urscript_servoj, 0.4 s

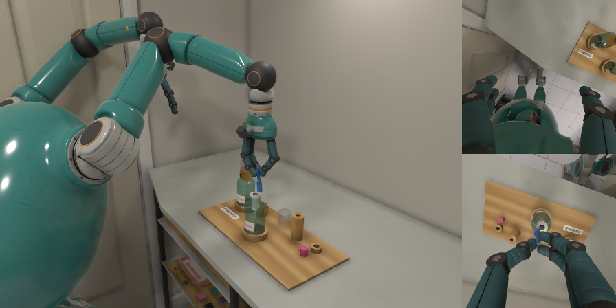R joints 159 14 113 117 54 74 3, 363 -440 199, -1 0 -100, 0 100 0, 0, tips 0 -10 145, 12 7 147, -12 4 145. L joints 153 37 -78 89 -51 96 -2, 365 -64 320, 0 0 -100, 0 -100 0, 126, tips 0 75 145, 12 -74 147, -12 -74 147. Torso joints 384. Camera -326 -880 533, 75 57 -33, 61 -80 -1
servoj([2.7698, 0.2452, 1.9683, 2.0362, 0.9493, 1.2865, 0.0586]) # right
rq_move(255) # right
set_thumb([0.000, -0.010, 0.145]) # right
set_index([0.012, 0.007, 0.147]) # right
set_middle([-0.012, 0.004, 0.145]) # right
servoj([2.6761, 0.6505, -1.3698, 1.5574, -0.8943, 1.6829, -0.0299]) # left
rq_move(0) # left
set_thumb([0.000, 0.075, 0.145]) # left
set_index([0.012, -0.074, 0.147]) # left
set_middle([-0.012, -0.074, 0.147]) # left
set_torso([0.384])

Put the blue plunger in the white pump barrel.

servoj([2.8184, 0.2492, 2.0134, 2.0503, 0.9128, 1.2448, 0.0979]) # right
set_thumb([0.000, -0.006, 0.143]) # right
set_index([0.012, 0.000, 0.145]) # right
servoj([2.6754, 0.6511, -1.3698, 1.5589, -0.8950, 1.6816, -0.0294]) # left
